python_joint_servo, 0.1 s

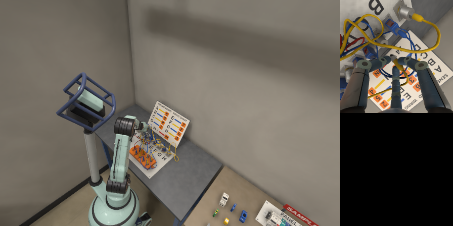R joints -38 12 121 -89 16 99, 456 297 137, 62 22 -75, 70 27 66, 18, tips 0 -23 147, 12 5 146, -13 6 147. Torso joints 262. Base. Camera -209 -497 1191, 60 48 -64, 67 -74 7
arm.servo_j([-0.660, 0.203, 2.109, -1.562, 0.271, 1.724])
arm.gripper.move(0.018)
arm.move_thumb(0.000, -0.023, 0.147)
arm.move_index(0.012, 0.005, 0.146)
arm.move_middle(-0.013, 0.006, 0.147)
torso.move(0.262)
base.move(0.000, 0.000, 0.000)

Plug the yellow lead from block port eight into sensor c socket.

arm.servo_j([-0.652, 0.259, 2.117, -1.840, 0.272, 2.009])
arm.gripper.move(0.002)
arm.move_index(0.004, 0.005, 0.143)
arm.move_middle(-0.004, 0.006, 0.144)
